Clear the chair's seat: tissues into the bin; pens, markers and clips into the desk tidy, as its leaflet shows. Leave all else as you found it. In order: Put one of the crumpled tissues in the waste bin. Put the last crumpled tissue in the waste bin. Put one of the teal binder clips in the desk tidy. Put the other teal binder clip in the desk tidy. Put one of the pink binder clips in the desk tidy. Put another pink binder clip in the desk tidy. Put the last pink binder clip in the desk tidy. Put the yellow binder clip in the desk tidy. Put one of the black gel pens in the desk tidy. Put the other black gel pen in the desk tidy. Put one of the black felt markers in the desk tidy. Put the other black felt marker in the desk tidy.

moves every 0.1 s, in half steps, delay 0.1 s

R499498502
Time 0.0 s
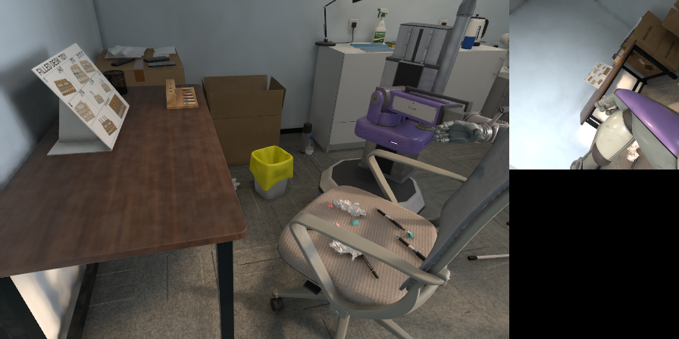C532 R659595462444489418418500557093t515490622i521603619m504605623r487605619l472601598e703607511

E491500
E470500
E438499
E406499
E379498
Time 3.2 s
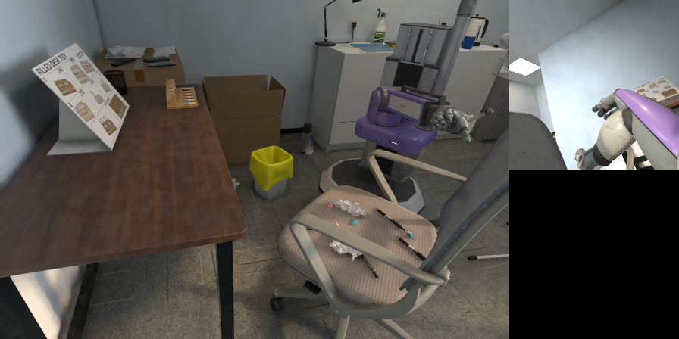C532 R648588450473514405421441514071t515505622i521590623m504590623r488591620l472592603e679604520

R493508481521488525500
R492510483519488525500
R490510484519488525500
R490512484521488525500
R492514487519488525500
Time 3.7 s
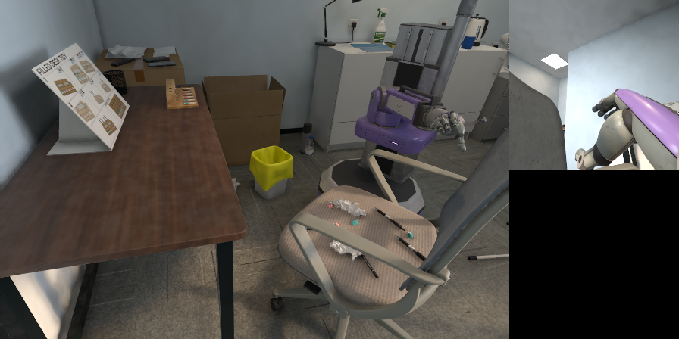C532 R646591445478526406437423493071t515505622i521591623m504591623r488591620l472592603e672605520

R494516489518488527500
R491516491518490527500
R491516493518488527500
R491518493518488527500
R491520495519488525500
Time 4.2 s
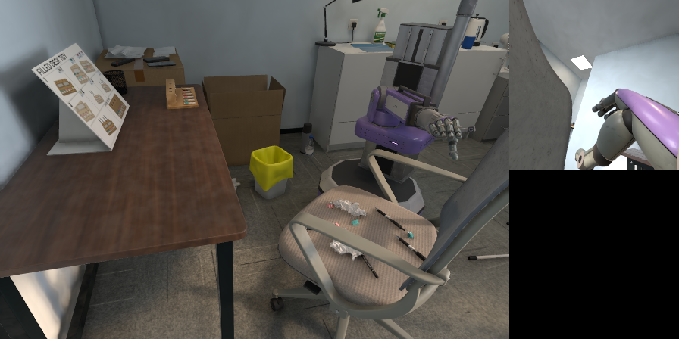C532 R644596441480538410460413472071t515505622i521591623m504591623r488591620l472592603e664606520

R490522497517488525500
R492522499516488527500
R490522501516488527500
R490524503516486527500
R489526504516486527500
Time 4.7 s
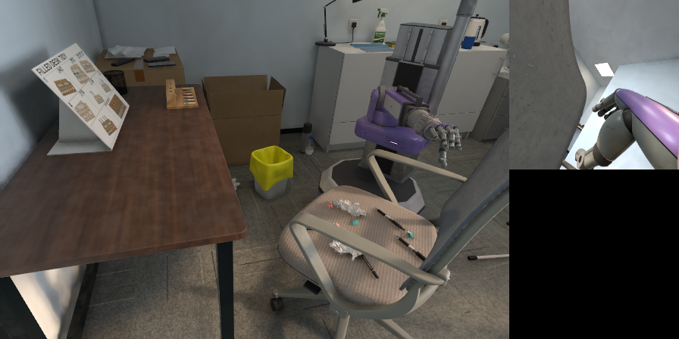C532 R642603440479547415486412455071t515505622i521591623m504591623r488591620l472592603e656607521

R489526504516486527500
R489526506516486527500
R488528510514486526500
R486528512514486526500
R486528512514484526500
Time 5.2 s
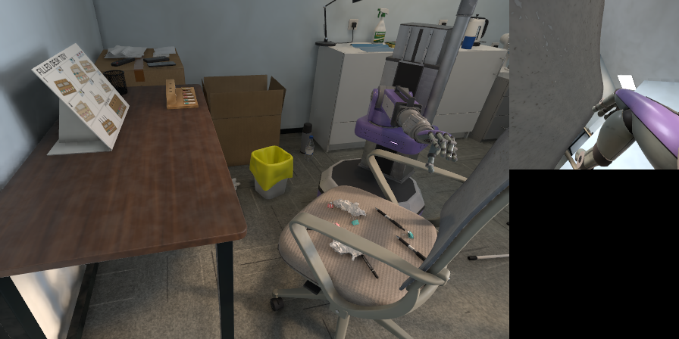C532 R639611442476554419515420442071t515505622i521591623m504591623r488591620l472592603e649608523

R486530514514484526500
R488530516515484524500
R487530518515482524500
R487530520514482526500
R485530522513482524500
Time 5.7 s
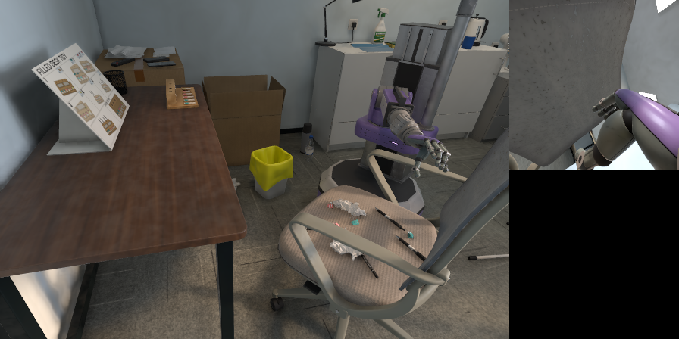C532 R635620445474559423543436437071t515505622i521591623m504591623r488591620l472592603e641609525

R486530524513480524500
R486530528513480524500
R485530530513480524500
R484530530513478522500
R485530532513478522500
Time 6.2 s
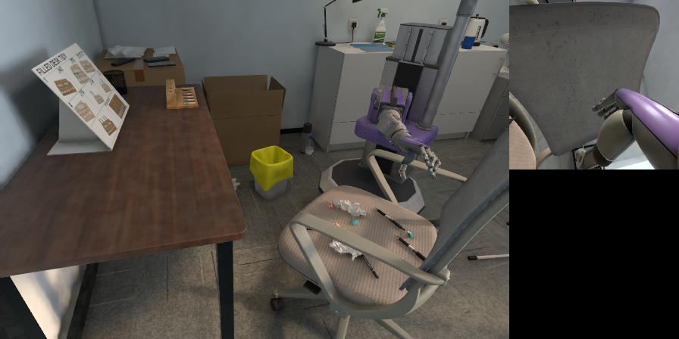C532 R632629452474561425568456441071t515505622i521591623m504591623r488591620l472592603e633610528

R485530536513478522500
R484530538511476522500
R484528538511476520500
R484528540511476520500
R484528542510474518500
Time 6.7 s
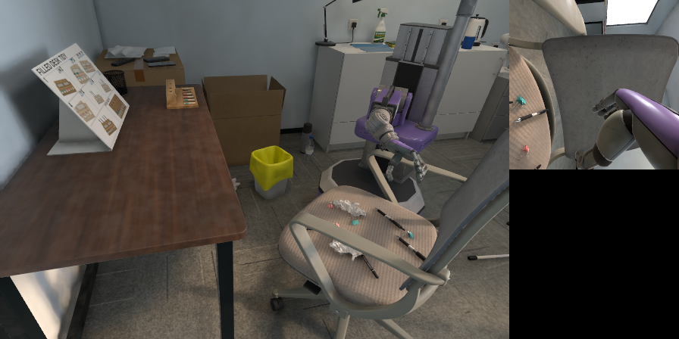C532 R628637462477564426586478455071t515505622i521591623m504591623r488591620l472592603e625611532

R481528544510474516500
R480528542512472516500
R476530537510472514500
R473534532510472514500
R466536527511472510500
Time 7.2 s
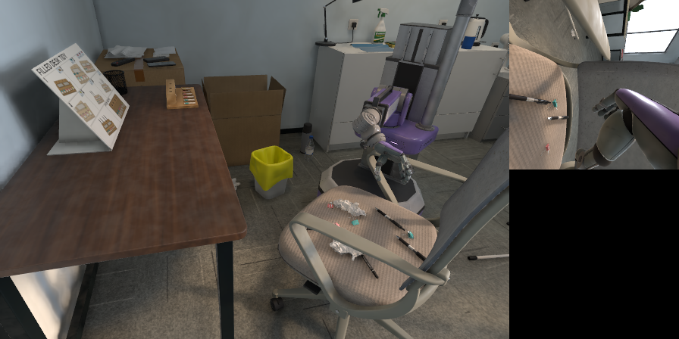C532 R623646473486567427597496477071t515505622i521591623m504591623r488591620l472592603e616612534

R461538521511472508500
R456542514511472506500
R450546511512472504500
R446546510510474499500
R444546510508474499500
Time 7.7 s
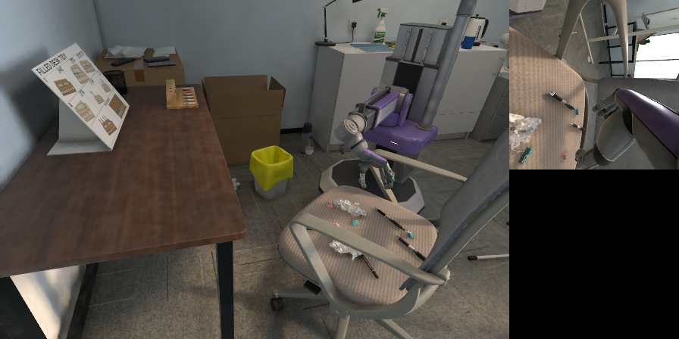C532 R613658478500573431600504504071t515505622i521591623m504591623r488591620l472592603e601618529

R446546512508472497500
R447544515508474497500
R464546511505482497500
R481544507502492498500
R493528503
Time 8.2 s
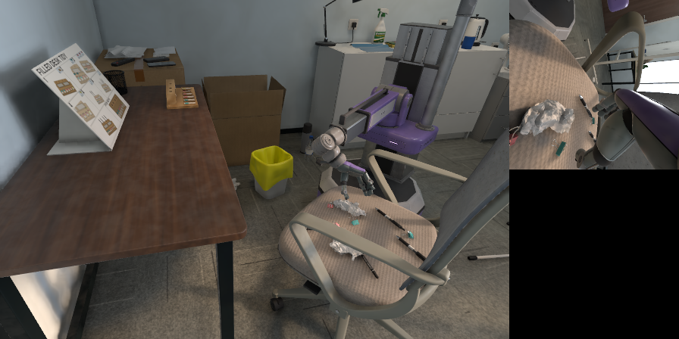C532 R600671482518576438596500527071t515505622i521591623m504591623r488591620l472592603e582628521

hold
hold
hold
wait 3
R500496502
hold
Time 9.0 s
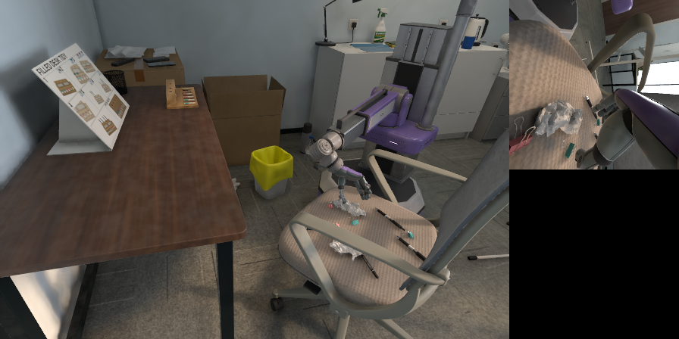C532 R599674482518577438596500528071t515505622i521591623m504591623r488591620l472592603e581631521

hold
hold
R503516507500498500500
R504534511
R504542511
R504540511
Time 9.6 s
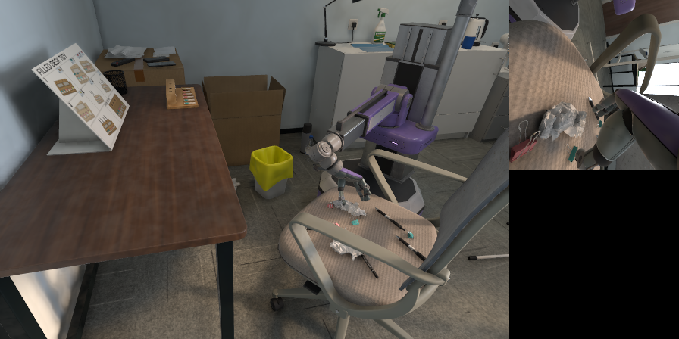C532 R600678483519577439596500529071t515505622i521591623m504591623r488591620l472592603e582634522

R504538511
R503532510
R501518506
hold
hold
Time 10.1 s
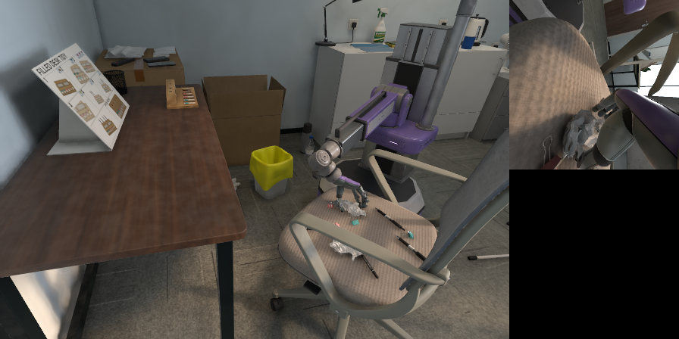C532 R601687485519577438596500529071t515505622i521591622m504591623r488591620l472592603e582642523

Rt500504500i500497501m500497500r500498500l501497501
Rt500505500i500495501m500495500r500496500l501496501
Rt500505500m500495500l500496501
Ri500495500m500495500r500496500
Rm500495500r500496500l500501500
Rt500501500m500495500r500496500l500502500
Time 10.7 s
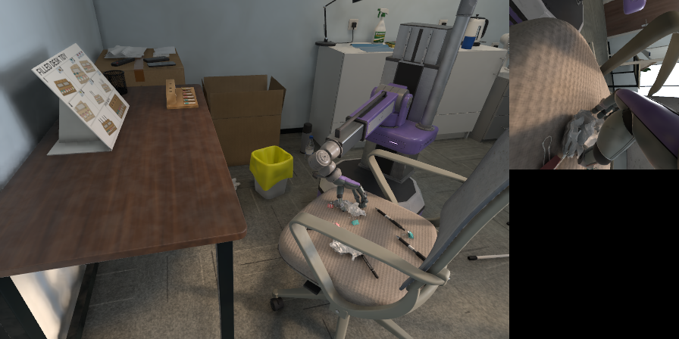C532 R601687485519577439596500529060t515510622i520586623m504584623r488586620l472587605e582642523

Rt500502500i501495500m500495500r500496500l500501500
Rt500503500i501493500m500495500r500496500l500497501
Rt500503500m500495500r500495500l500496501
Rt500503500i501493500m500495500r500495500l500496501
Rt500503500i501494500m500495500r500495500l500497501
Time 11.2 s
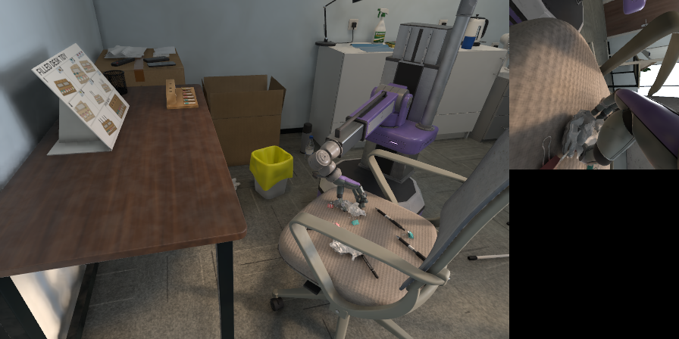C532 R601687485519577439596500529051t515513622i520582623m504577623r488580620l472586605e582642523

Rt500503500i500494500m500495500r500495500l500499500
Rt500503500i500494500m500495500r500494500l500499500
Rt500503500m500495500r500494500l500496501
Rt500504500i501495500m500495500r500494500l500497501
Rt500504500m500495500r500494500
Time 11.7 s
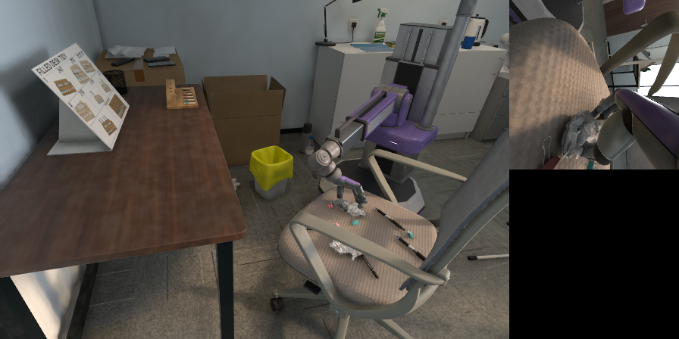C532 R601687485519577439596500529040t515518622i520576623m504568623r488570620l472581606e582642523

Rt500505500i501496500m500494500r500494500l500497501
Rt500506500i501495500m500494500r500494500l500495501
Rt500506500m500494500r500494500l500495501
Rt500506500i500494500m500494500r500494500l500495501
Rt500506500i500494500m500494500r500494500l500494500
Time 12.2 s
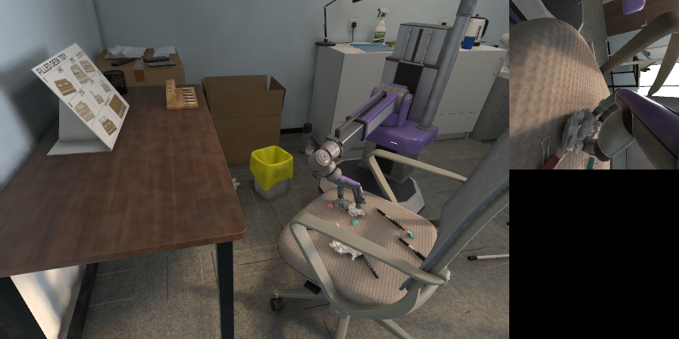C532 R601687485519577439596500529028t516524623i521574623m504560623r488561620l472575608e582642523

Rt499507499i500493500m500493499r500494500
Rt499507499i501492499m500493499r500494500l500496500
Rt500506499i501491499m500493499r500494500l500495500
Rt500506499i501492499m500494499r500494500l500494500
Rm500495499l500494500
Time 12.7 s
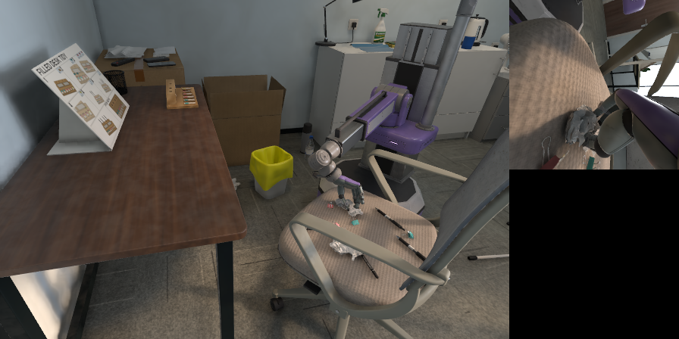C532 R601687485519577439596500529013t515531622i521566623m504552624r488551620l472567608e582642523

Rt500506499i500495499l500495500
Ri500495499l500496500
Rt499506499l500495500
Rt499507500l500495500
Rl501495499
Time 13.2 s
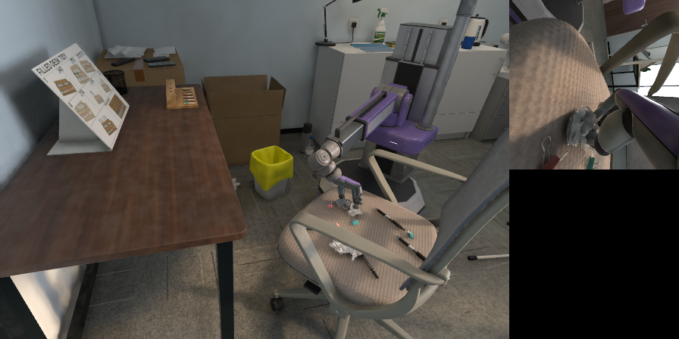C532 R601687485519577439596500529007t516534622i521563623m504550624r488548620l472559608e582642523

Rt499508499l501495499
Rt499503499
Rt500510496i500499500m501496498r500503500
Rt501518493i500495499m501493497
Rt502525489i500490498m501491496
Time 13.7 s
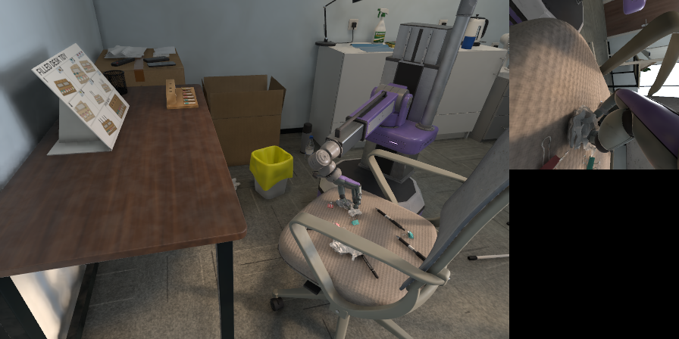C532 R601687485519577439596500529004t516538623i520563623m504551624r488550620l473553607e582642523

Rt502524488i500489497m501490495
Rt500521489
Rr500499500l500499500
Rm501489495
Rt499519491
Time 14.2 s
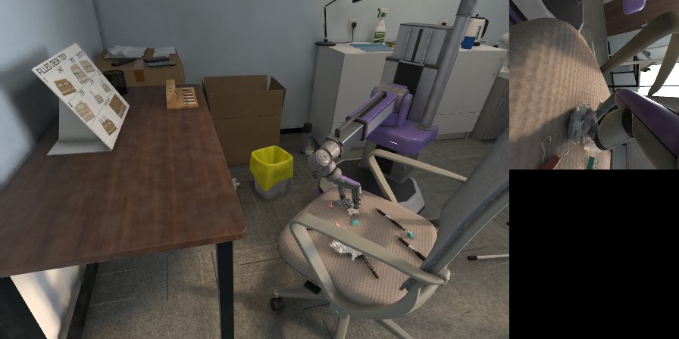C532 R601687485519577439596500529000t520544620i520562623m504552625r488551620l473553607e582642523

R500488500
R500464500
R493438507500504500500t497515493i500491498
R481424521502510500500t496508496i500494499m501493497
R461442543502522500500t495506497i500495499
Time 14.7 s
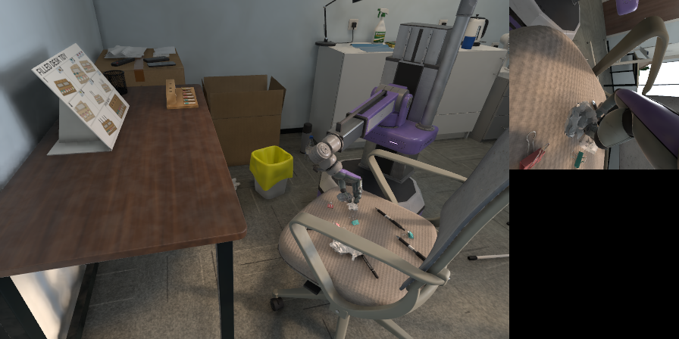C532 R599678486517577439596500527000t521545621i521563623m504551624r488550620l473552607e582636524

R440484568504536501500t496509496i500493499
R431518585506544501500t497513494i500493498m500492496
R430530591506548501500t497512495i500495499
R433532597506548501500t497514494i500493498
R439532600506548501500t497516493i500492498m501492496
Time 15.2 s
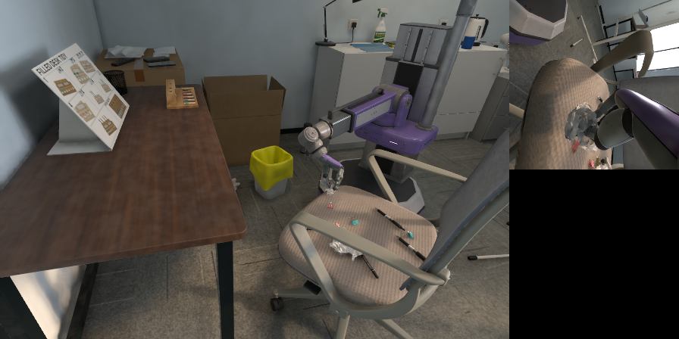C532 R582678507494580440600500490000t520543621i521562623m503550624r488550620l473552607e577632548

R445530603506548501500t498518492i499491498m502491496
R448530606506550499500t498519490i499489497m502491495
R448530606508548499500t498520490m502490495
R450528604508546499500
R448528606507546497500
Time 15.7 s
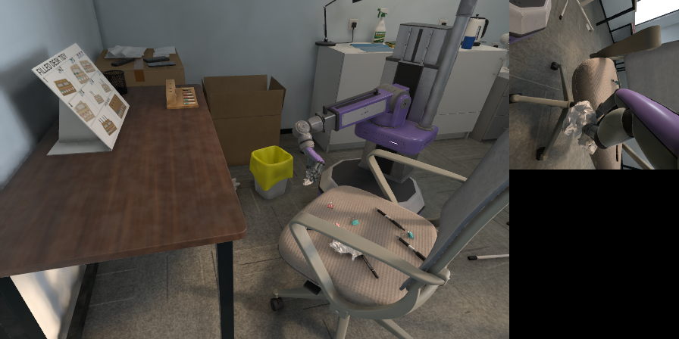C532 R566686535471583452585500448000t521545621i520562623m504550624r488550620l473552607e578637577

R446530603507544495500t497519490
R447532603507544493500
R448532604505542493500
R452530606505542493500
R458530609505542493500
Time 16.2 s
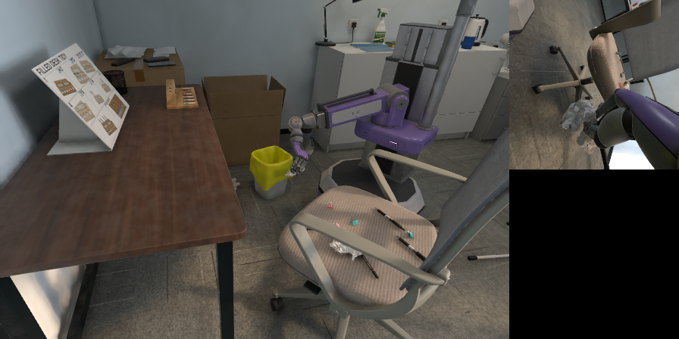C532 R552695564461587470558498418000t522545621i520563623m505550624r488550620l473552607e577643601

R464532610505542493500
R465530612505542493500
R469528613503542492500
R469528615503542492500
R467524616505542495500
